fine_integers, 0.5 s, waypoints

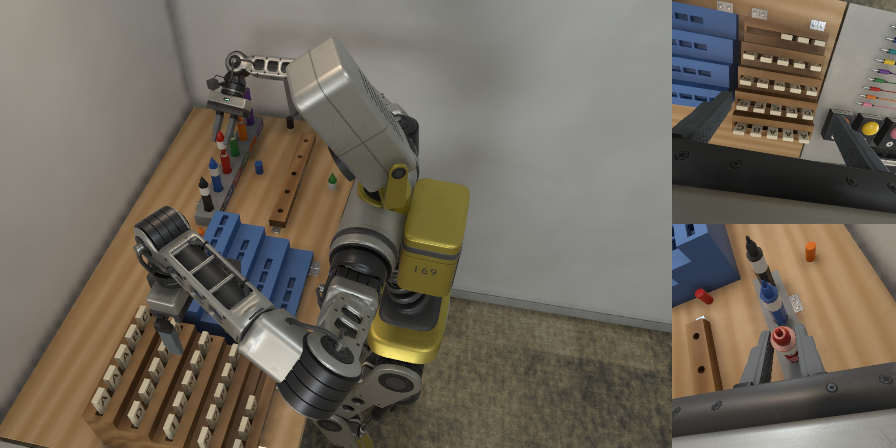R 549 -320 153, 8 70 -71, 99 -11 0, 25. L 290 342 361, 0 0 -100, 0 100 0, 110. Base. Camera -73 776 1159, 17 -65 -74, -97 -26 0
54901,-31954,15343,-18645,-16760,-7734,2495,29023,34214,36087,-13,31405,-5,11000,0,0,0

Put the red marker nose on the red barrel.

54895,-31922,12795,-18660,-16755,-7731,0,29020,34203,36088,-13,31405,-1,11000,17,1,-8
